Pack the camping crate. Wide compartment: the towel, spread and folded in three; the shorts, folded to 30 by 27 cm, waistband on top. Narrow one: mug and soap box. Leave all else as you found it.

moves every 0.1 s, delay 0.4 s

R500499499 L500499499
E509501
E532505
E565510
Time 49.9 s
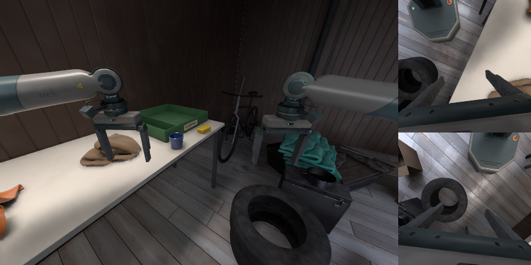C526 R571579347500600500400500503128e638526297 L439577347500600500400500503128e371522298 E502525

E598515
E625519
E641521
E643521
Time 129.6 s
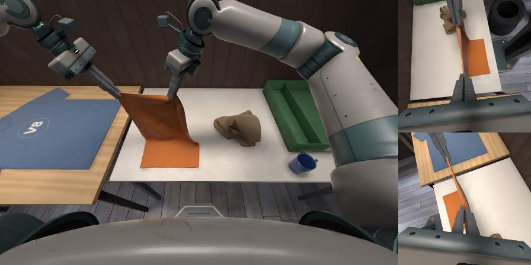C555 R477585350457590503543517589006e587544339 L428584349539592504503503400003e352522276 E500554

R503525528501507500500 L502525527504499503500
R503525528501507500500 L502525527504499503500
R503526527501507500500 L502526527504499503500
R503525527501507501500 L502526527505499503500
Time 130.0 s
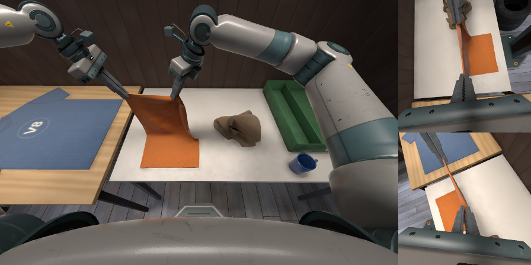C555 R477593359457590507549517585006e588549339 L429593358535593508504507400003e355523283 E500554

R503525527501507501500 L502526527505499503500
R503525527501507501500 L502525527
R502526526501507501500e494515500 L503525527504499501500
R502527526501507502500e495513500 L502525527504499500500
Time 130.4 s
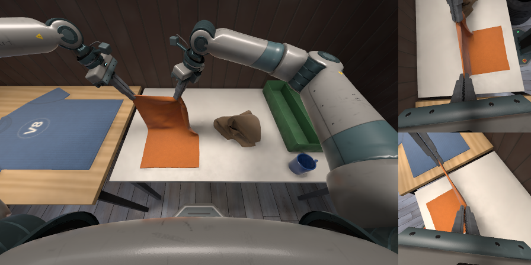C555 R478602369458590510556517581006e587555339 L429602368532594512504511401003e359524290 E500554

R502526527501507502500e493515500 L502526526504499500500
R503525527501507502500e492516500 L502526526504499500500
R503526526501507501500 L503526526504499500500
R502526526501507501500 L502526526504500500500
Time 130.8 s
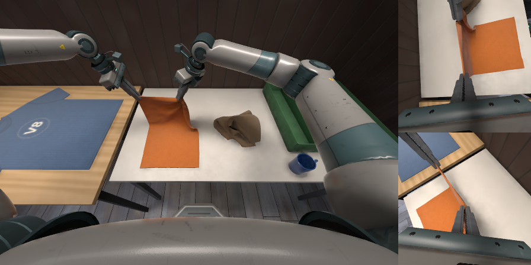C555 R478612379458590514562517576006e586561339 L429612377530594516505515401003e363527297 E500554

R502527526501507501500 L502526526504500500500e516516520
R502526526501507502500 L501526526504499500500
R502526526501507502500 L502526526504499500500
R502526526501507502500 L502526526504499500500
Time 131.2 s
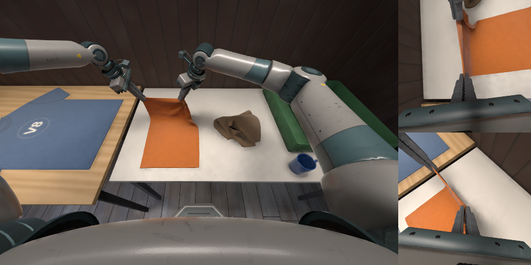C555 R478621388457589518567518572006e584565339 L430621387530593519506519402003e366532303 E500554

R502526526501507501500 L502526526504499501500
R502526526501507501500 L501526526504499501500
R502525526501507502500 L501525526505499500500
R502524525501507502500 L501524525505499500500
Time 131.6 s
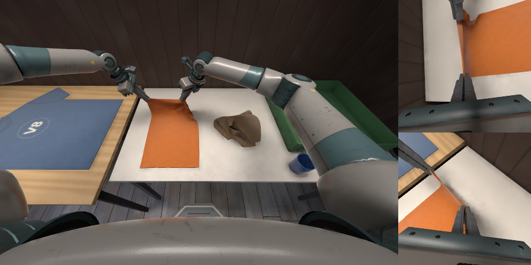C555 R478631398457588521573519566006e581571338 L430631396530593523506522403003e371537309 E500554

R502523524501507502500 L502523524
R501521522501507502500 L501521523504499500500
R502520521501507502500 L501520521
R501519519501506502500 L501518519504499501500
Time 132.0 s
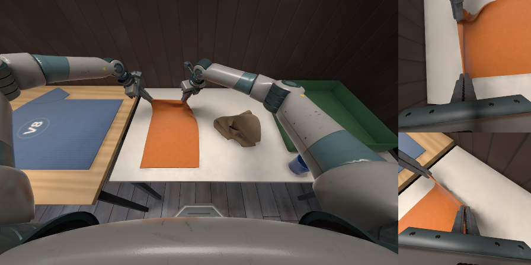C555 R479639406458587524577520561006e575576338 L430639404530592526507525403003e377544315 E500554

R501516518501505502500 L501517517
R501515516501505501500 L501515516503500500500
R502513514501504501500 L501513514503500500500
R501511512501504501500 L501512512
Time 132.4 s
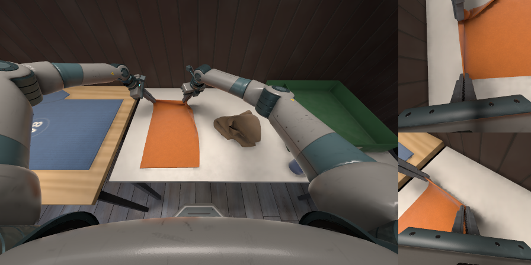C555 R479647414458586528581522555006e570581337 L430647413530591530507529405003e382552319 E500554

R501507507
R501503503 L501502503
hold
L501498499501500500500
